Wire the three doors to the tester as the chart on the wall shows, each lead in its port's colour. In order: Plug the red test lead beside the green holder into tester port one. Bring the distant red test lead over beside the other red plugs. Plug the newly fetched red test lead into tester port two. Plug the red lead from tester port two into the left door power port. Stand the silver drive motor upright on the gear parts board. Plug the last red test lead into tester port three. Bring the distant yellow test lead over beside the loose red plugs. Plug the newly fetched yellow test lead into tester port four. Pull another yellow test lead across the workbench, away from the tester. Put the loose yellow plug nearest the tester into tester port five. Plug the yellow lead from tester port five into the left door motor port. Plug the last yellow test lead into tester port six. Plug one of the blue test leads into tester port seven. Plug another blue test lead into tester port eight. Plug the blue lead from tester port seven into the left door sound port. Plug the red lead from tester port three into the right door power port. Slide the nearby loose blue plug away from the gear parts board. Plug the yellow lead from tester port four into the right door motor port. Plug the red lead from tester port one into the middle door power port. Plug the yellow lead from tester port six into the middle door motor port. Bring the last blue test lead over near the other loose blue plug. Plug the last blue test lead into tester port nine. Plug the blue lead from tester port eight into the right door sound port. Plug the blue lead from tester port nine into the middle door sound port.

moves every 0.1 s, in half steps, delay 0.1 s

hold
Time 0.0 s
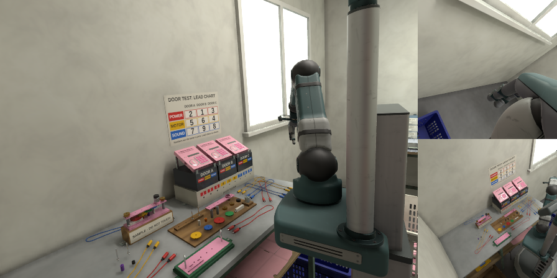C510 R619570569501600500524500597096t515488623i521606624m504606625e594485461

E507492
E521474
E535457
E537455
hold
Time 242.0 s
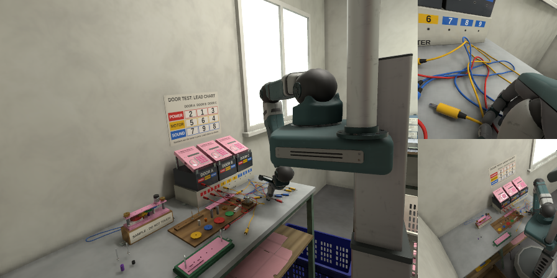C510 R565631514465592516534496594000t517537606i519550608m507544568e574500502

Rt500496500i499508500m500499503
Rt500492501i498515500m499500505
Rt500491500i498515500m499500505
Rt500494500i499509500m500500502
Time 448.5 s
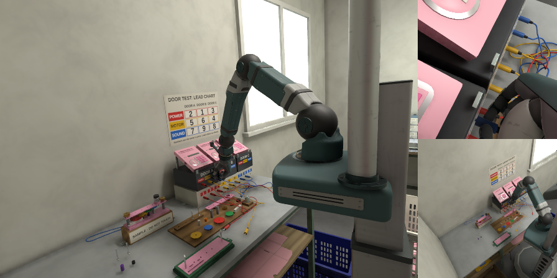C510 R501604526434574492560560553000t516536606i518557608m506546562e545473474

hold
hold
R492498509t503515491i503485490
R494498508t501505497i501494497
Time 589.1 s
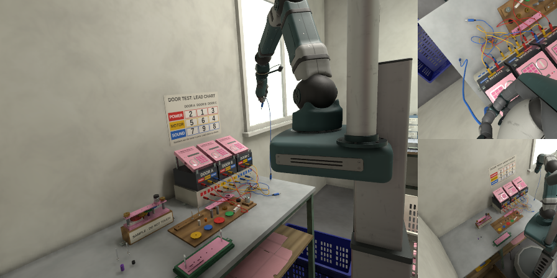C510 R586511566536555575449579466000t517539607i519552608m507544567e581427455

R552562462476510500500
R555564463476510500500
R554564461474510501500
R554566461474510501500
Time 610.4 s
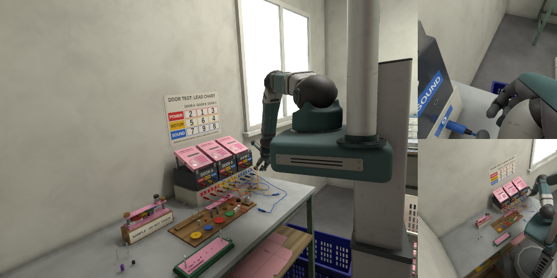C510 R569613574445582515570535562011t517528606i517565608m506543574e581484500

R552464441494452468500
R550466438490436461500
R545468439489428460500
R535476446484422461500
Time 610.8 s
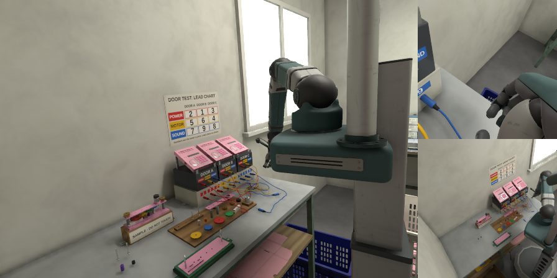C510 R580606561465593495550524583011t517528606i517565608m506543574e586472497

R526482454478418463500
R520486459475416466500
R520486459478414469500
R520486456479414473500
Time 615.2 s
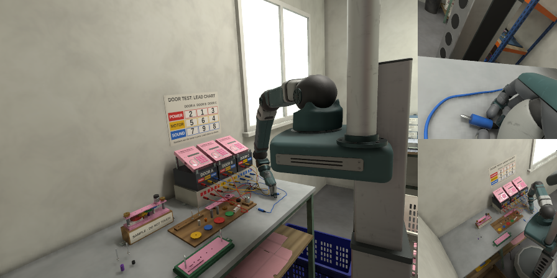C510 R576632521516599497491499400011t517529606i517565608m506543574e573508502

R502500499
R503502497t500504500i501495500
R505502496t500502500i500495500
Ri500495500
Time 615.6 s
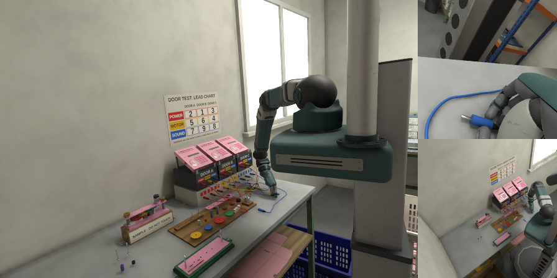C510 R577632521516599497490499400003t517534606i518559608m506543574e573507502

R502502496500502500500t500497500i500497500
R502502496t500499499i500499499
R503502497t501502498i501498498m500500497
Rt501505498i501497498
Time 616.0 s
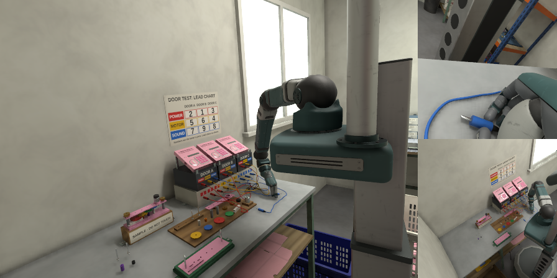C510 R577632520516599497490499401003t517532606i519557607m506543573e573507502

R500500500m500500497
Rt500505498i500495498m500500497
Rm500500497
Rm500500497
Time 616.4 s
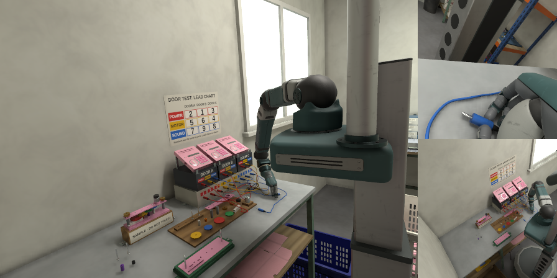C510 R577632521516599497490499401000t518535605i519557607m506543569e573507502

Ri501494498m500500497
Rm500500497
R500500500499502498500t500507497i501492496m500500497
R500500500499504496500i502492496m500500497
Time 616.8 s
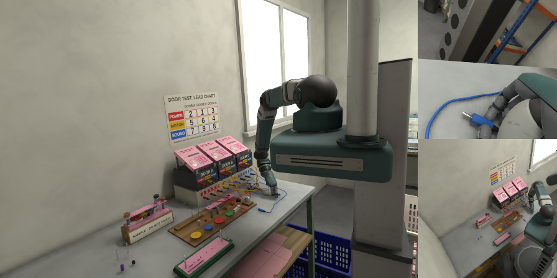C510 R577632521517599497489499401000t518535606i519556608m506544565e573507502

R503500500499508493500t501508497i502491496m500501498
R503500500499514490500
R506500500498518486500
R506502500497522481500
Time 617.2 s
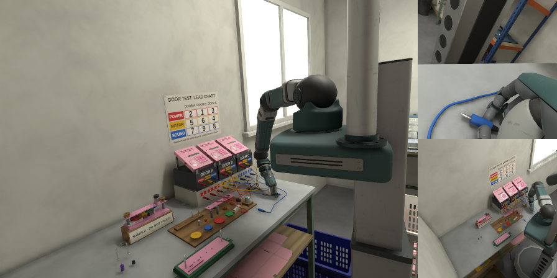C510 R578632521524597494480499402001t518534606i520556608m506544563e573509502

R504502499494522481500
R504502499493522480500
R506502500493522480500
R507502499493522480500
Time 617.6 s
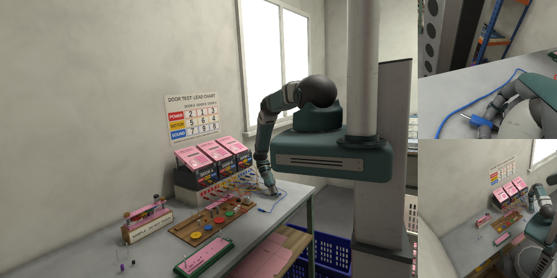C510 R580632520536592485465499407001t518534606i520555608m506544563e574515502

R507502499491520481500
R506502500493516482500
R503502500494514487500
R502502499494510490500
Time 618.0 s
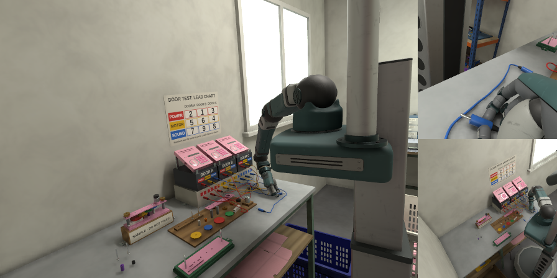C510 R581632520545586475452499412001t518534606i520555608m506544563e574522500

R502502499496506493500
hold
hold
hold
hold
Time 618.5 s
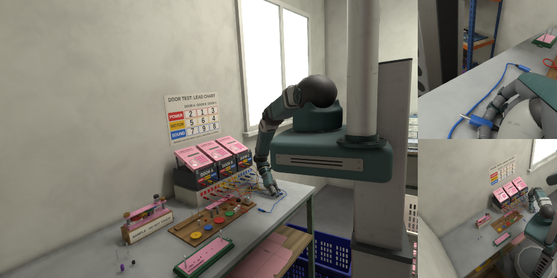C510 R581632520546584473451499413001t518534606i520555608m506544563e574524500

hold
Rt501511494i501490494
Rt502518490i502485490
R504496499500502500500t503521487i503482487
R509490498t503521487i504481487
R514486495500504500500
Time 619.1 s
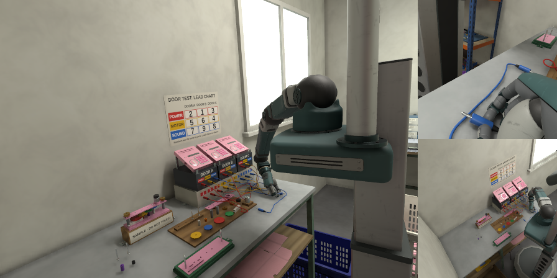C510 R582630519546584473450499414000t518535606i519555607m506544563e575523500

R522488492500506500500m500501499
R526492488500506500500
R529496488501506502500
R531498487501508502500
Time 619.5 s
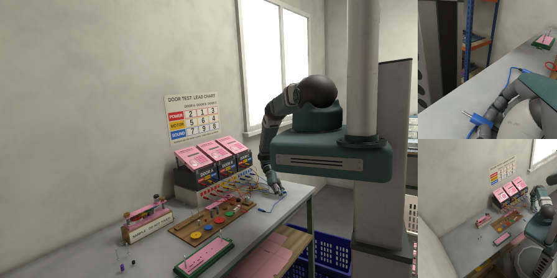C510 R587629517544585471446499416000t518535606i519555608m506545562e579518502

R532498485501508502500
R532498485500508503500
R531496487500508503500
R528498489501506502500
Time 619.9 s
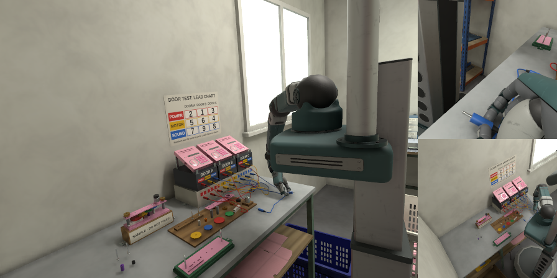C510 R595628514541586469441499419000t518536606i519555608m506545562e585515502

R522498489500506500500
R518498490500506500500
R515498493
R510500496
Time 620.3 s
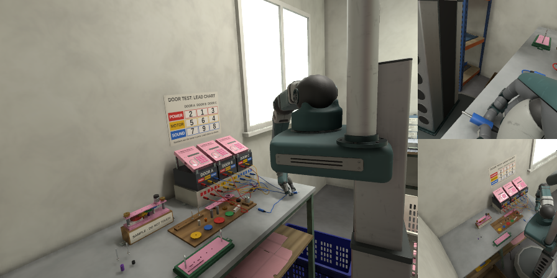C510 R598628512540586468438499421000t518536606i519555608m506545562e589513502

hold
R500500500500500500500
hold
hold
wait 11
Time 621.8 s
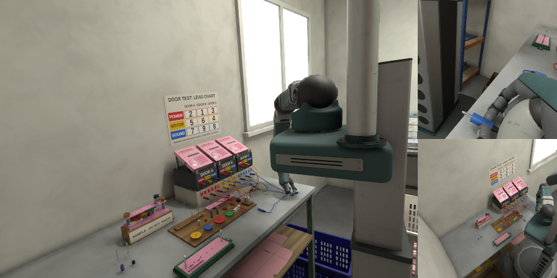C510 R598628512540586468438499421000t518536606i519555608m506545562e589513502

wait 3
R491488505505502493500
R479474513511504488500
R467456523517506483500
R460444530520510480500
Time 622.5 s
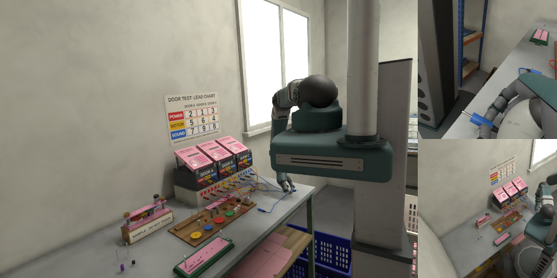C510 R595623515545585473436509423000t518536606i519555608m506545562e585505503

R457438532524516476500
R455442531529526472500
R461450529532542467500
R467460526534558463500
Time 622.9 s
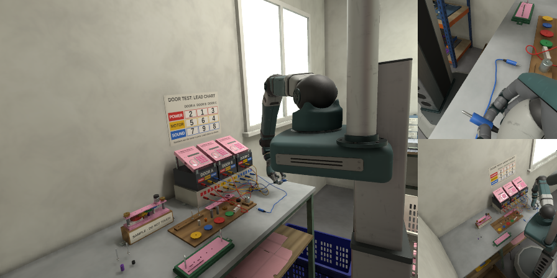C510 R585611522558579479428538441000t518536606i519555608m506545562e578488501

R471466525534566465500
R473466526535570470500
R474468525536574474500
R477470523534576478500
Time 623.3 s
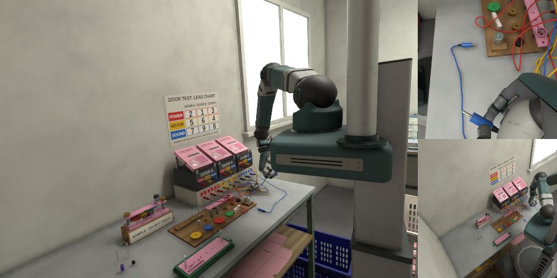C510 R579604526562571467423563493000t518536606i519555608m506545562e575477498

R483476523530578482500
R488484523526578488500
R493488525523580490500
R494490527523582493500
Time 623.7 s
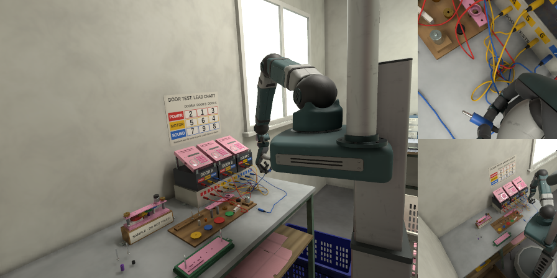C510 R575600531542575448446566552000t518536606i519555608m506545562e575470496

R494490524523582496500
R494490524523582499500
R493490525524582503500
R493492525522580504500
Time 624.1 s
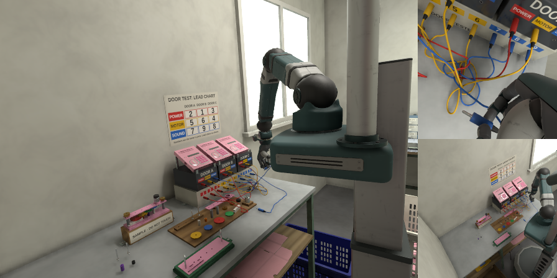C510 R572598536514582445482557580000t518536606i519555608m506545562e578465493

R495494531519580507500
R500498540515582511500
R502502548511584512500
R503506556509582513500
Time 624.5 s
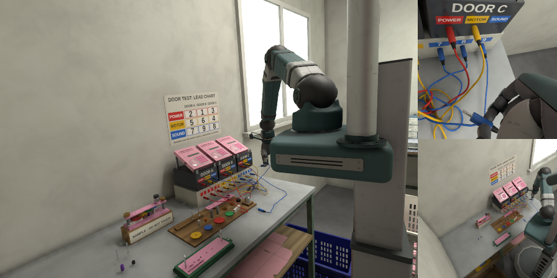C510 R571598546474588459534548581000t518536606i519555608m506545562e579465493

R503508558506576513500
R505508557505568512500
R504508560501554510500
R503510561498540507500
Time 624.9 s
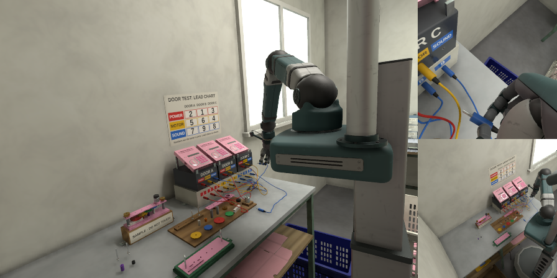C510 R570600557454586476561550562000t519536606i519555608m506545562e581470496

R500512558497528505500
R496512554497520503500
R491510548
R487510543500504500500
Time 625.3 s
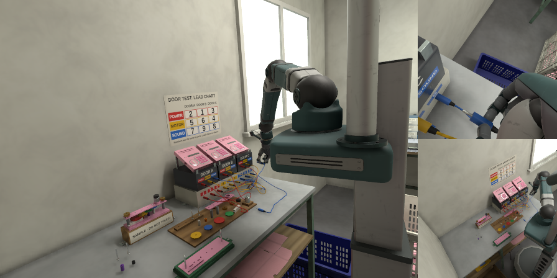C510 R569602570448584482568553551000t519536606i519555608m506545562e580480499

R486510533500500500500
R490508525
R493504514
hold
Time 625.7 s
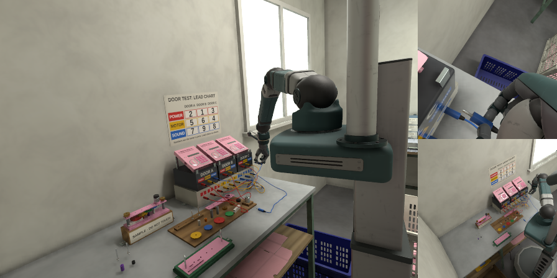C510 R567604575448583481568553551000t519536606i519555608m506545562e579486501

hold
hold
R497500503500496500500
R491502505497494500500
R487504509496492498500
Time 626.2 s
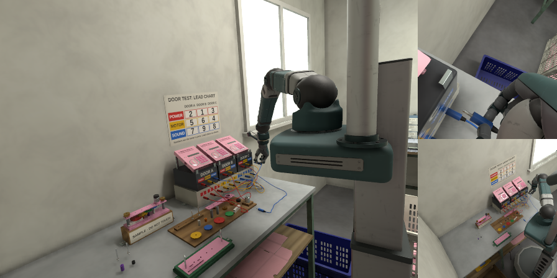C510 R566604575449583480567553552000t519536606i519555608m506545562e579487501

R486502512494490500500
R488502511t501520487i504481487
R489500509
hold
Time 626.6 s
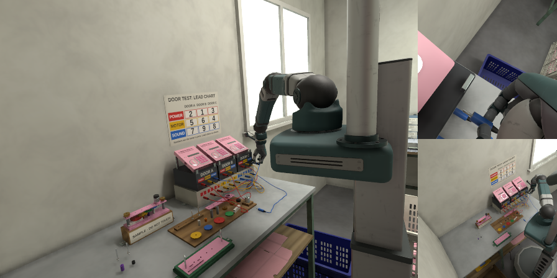C510 R564604577450583476565554553000t518536606i519555608m506545562e577491502

R498500501500500500500
hold
hold
R501500502492502499500
R500500503484502500500
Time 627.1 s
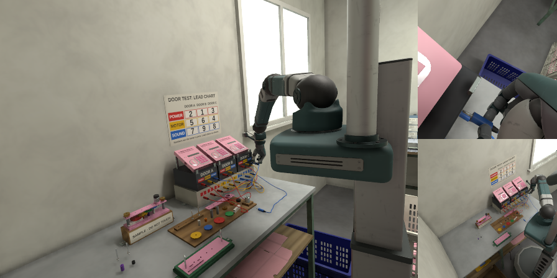C510 R563605577450583475565555553000t518536606i519555608m506545562e577492502

R500500503487502501500
R500500500
hold
R500500500500500500500
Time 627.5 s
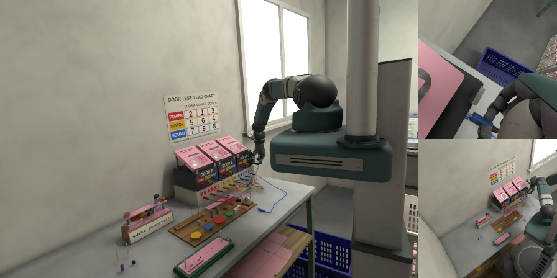C510 R563605577450581470566558548000t518536606i519555608m506545562e577496502

hold
R500500500
hold
R500498500
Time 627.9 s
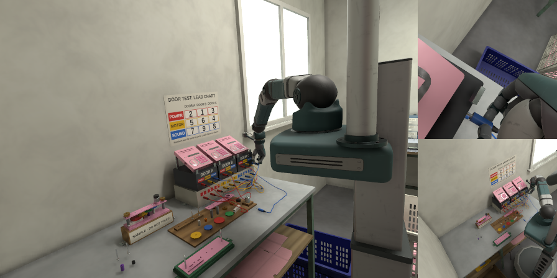C510 R563605577450581470566558548000t518536606i519555608m506545562e577496502

R498498501
R497498503
R497498503
R495500504
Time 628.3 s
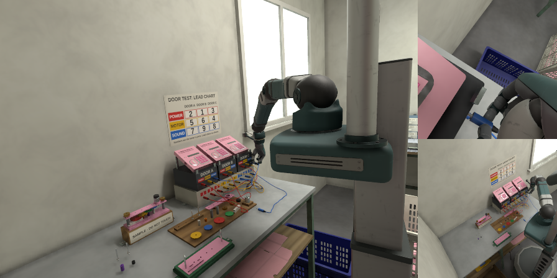C510 R563604577450581470566558548000t518536606i519555608m506545562e577496502

R495500504
R495500504
R495498504
R497500503
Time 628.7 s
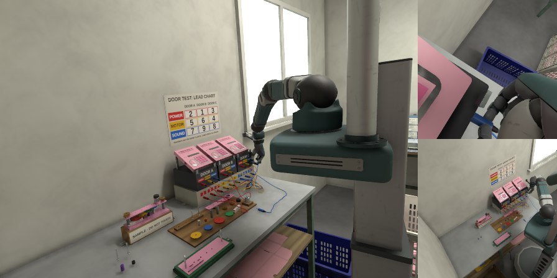C510 R562604578450581470566558548000t517536606i519555608m506545562e577498502

hold
hold
hold
R495498507492500499500
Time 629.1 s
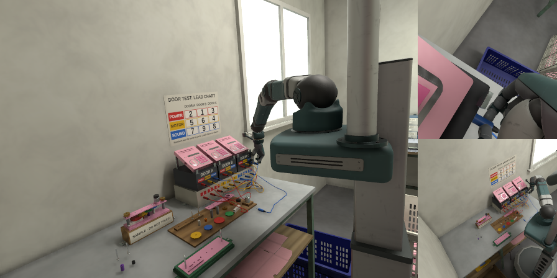C510 R562604578450581469566559547000t517536606i519555608m506545562e577498502

R491498511486500499500
R486498512
R485498510502500499500
R486498512508498501500
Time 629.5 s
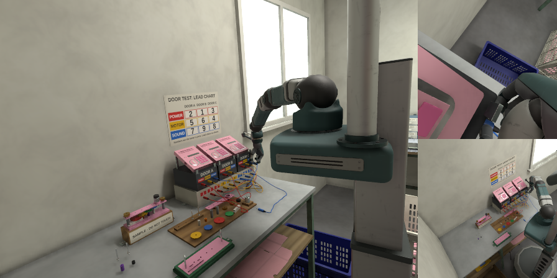C510 R561604580450580466566561544000t516536606i519556608m506545562e576505503

R485500513511498501500
R485502513511500501500
R488500511508500501500
R494500505506498500500
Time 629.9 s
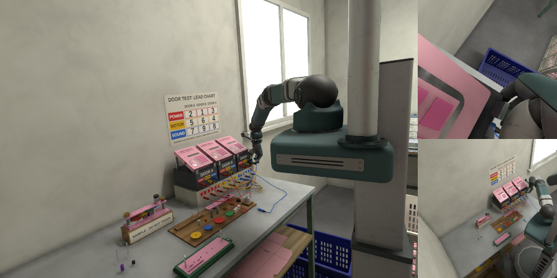C510 R559605581450581471566558548000t514537605i519556608m506545562e575502502

hold
hold
R497500503500500500500t505515492i503485490
R498500501t502505497i501494497
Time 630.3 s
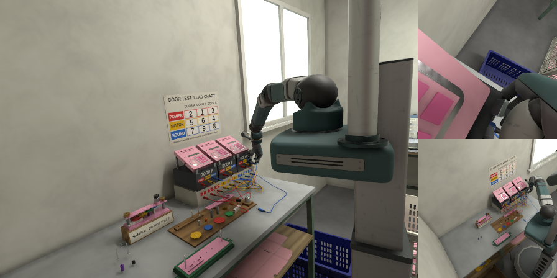C510 R560605581450582472566557549000t515536606i519556608m506545562e575501502

Rt500499500i500501500
Rt500497500i500503500
Rt500495500i500504500
Rt501491500i499509499m500499505
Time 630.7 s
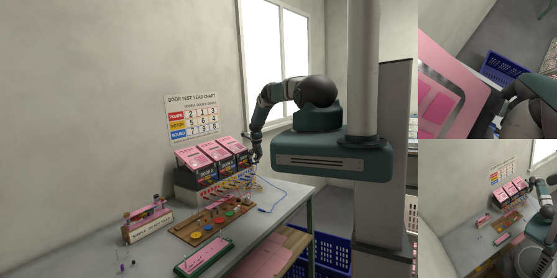C510 R559604581450582472566557549004t514533606i519559608m506545562e575500502

Rt502492501m500498507
Rt502498501i499504500m500498507
R503500497t502502501m500500506
Ri500499500m500500505
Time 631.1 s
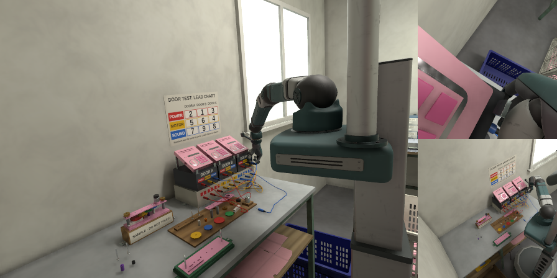C510 R559605581450582472566557549012t516528607i517566608m506543571e575500502

hold
hold
R507490502500502500500
R515482502
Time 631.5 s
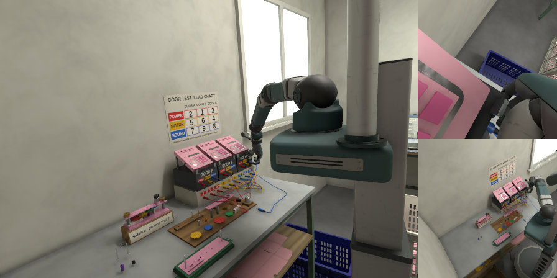C510 R560604581450582472566557549010t517529607i518565608m506543574e576500502

R521476500500504500500
R524474497500504500500
R531470487500506500500
R539470474502506499500
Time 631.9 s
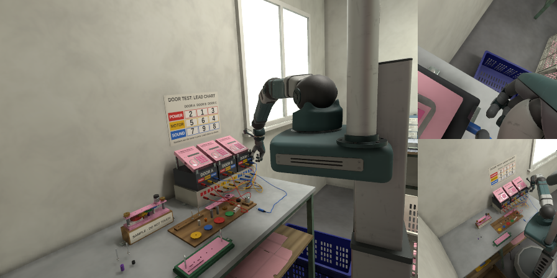C510 R565599580449582474567557547010t517529607i518565608m506543574e578493502

R538472456507506499500
R531478438513504499500
R526482417521504500500
R523486398528504499500
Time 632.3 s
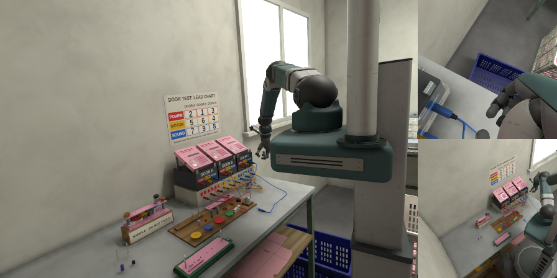C510 R572594569448584484569553550010t517529607i518565608m506543574e582473497

R515490386530502501500
R505498381528498499500
R488510380527492498500
R473520378526488499500
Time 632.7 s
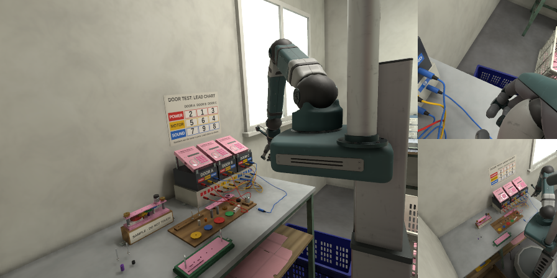C510 R573593545448586502569540561010t517529607i518565608m506543574e582457489

R462526377524484497500
R457528378524482497500
R457530381524480497500
R456532382523480499500
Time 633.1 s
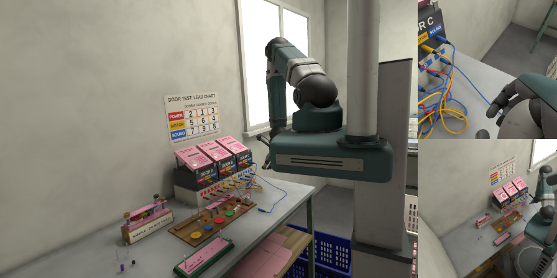C510 R566599520449585511561526575010t517529607i518565608m506543574e577459490

R458536394521480500500
R461540407521482500500
R464548412523482502500
R465552417521482503500
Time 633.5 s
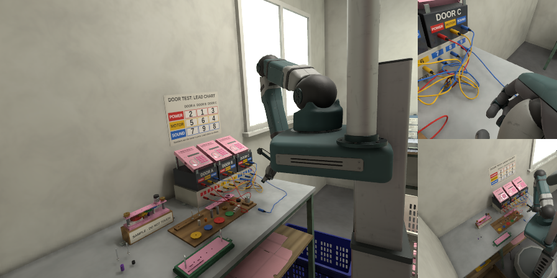C510 R559606500448583517550513586010t517529607i518565608m506543574e568479498

R470554423520482504500
R476552433518484503500
R487550442514488504500
R495548454511494504500
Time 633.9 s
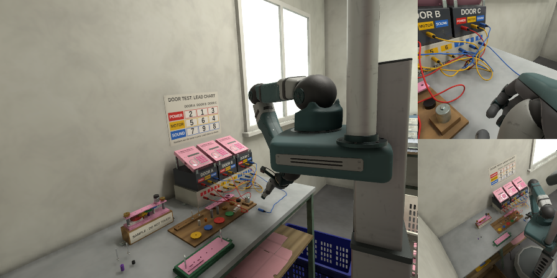C510 R554617486444580522540503592010t517529607i518565608m506543574e559506500

R501542465
R503534473504498502500
R501520486
hold
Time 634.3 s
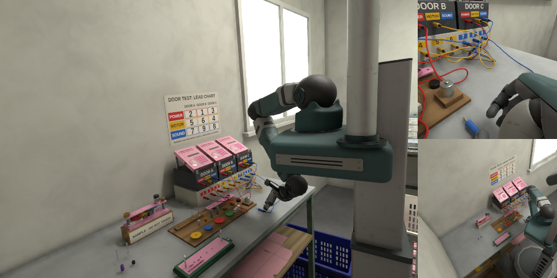C510 R554623480443579524538500592010t517529607i518565608m506543574e558519498

R500500500
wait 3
R494506508501500502500
R488514516
R484522522501498502500
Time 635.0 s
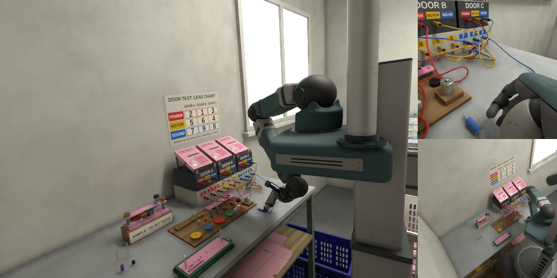C510 R553625482442578524538500593010t517529607i518565608m506543574e557519497

R481526524501498502500
R488528516
R494526508
R498520501500500500500
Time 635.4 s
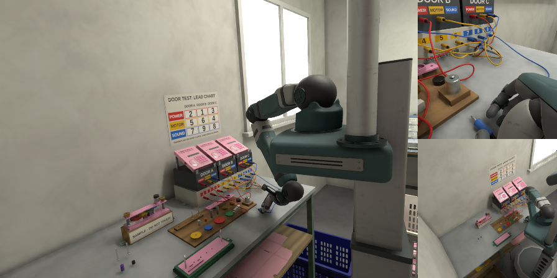C510 R550630485441577524537500593010t517529607i518565608m506543574e556522496

R500512500
hold
Rt500500499i500498499
Rt499502499i500496499m500500498
